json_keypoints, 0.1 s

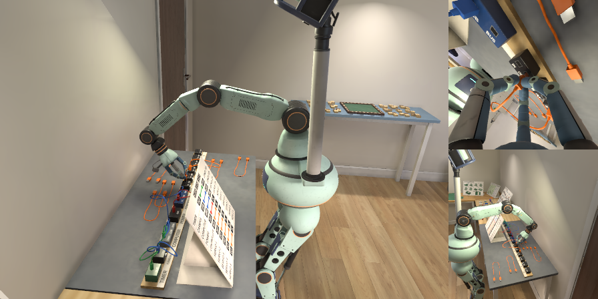R 479 -9 69, -62 3 -79, 32 -91 -28, 8, tips 0 -16 145, 4 2 145, -12 8 145. Base. Camera 201 1372 843, 6 -91 -41, -100 -8 4
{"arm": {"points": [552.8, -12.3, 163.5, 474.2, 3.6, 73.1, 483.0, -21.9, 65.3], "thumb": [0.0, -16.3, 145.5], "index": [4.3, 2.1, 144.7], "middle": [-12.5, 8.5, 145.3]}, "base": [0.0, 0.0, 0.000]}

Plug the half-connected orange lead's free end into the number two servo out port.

{"arm": {"points": [550.2, -11.9, 161.7, 474.5, 0.0, 68.8, 481.0, -18.1, 63.4], "thumb": [0.0, -8.3, 141.9], "index": [0.2, 0.6, 143.2], "middle": [-5.0, -0.1, 140.3]}}
